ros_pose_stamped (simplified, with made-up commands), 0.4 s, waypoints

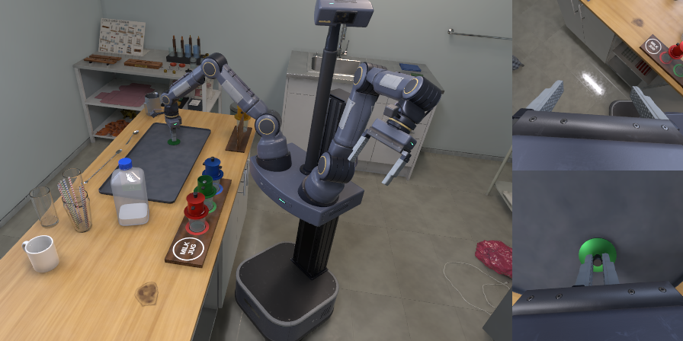R 314 -639 36, 0 0 -100, -20 -98 0, 14. L 273 457 470, 56 -4 -83, -8 -100 0, 110. Base. Camera 1010 888 992, -52 -63 -57, -80 60 6
right_pose: {position: {x: 0.3144, y: -0.6392, z: 0.0355}, orientation: {x: -0.995, y: 0.101, z: 0.001, w: 0.000}}
right_gripper: {position: 0.0144}
left_pose: {position: {x: 0.2734, y: 0.4569, z: 0.4701}, orientation: {x: 0.956, y: -0.039, z: 0.292, w: 0.010}}
left_gripper: {position: 0.1100}
base: {forward: 0.0000, left: 0.0000, turn_left: 0.000}

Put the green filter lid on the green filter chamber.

right_pose: {position: {x: 0.3169, y: -0.6293, z: 0.0893}, orientation: {x: -0.995, y: 0.102, z: 0.001, w: -0.001}}
right_gripper: {position: 0.0112}
left_pose: {position: {x: 0.2736, y: 0.4567, z: 0.4702}, orientation: {x: 0.956, y: -0.039, z: 0.292, w: 0.011}}
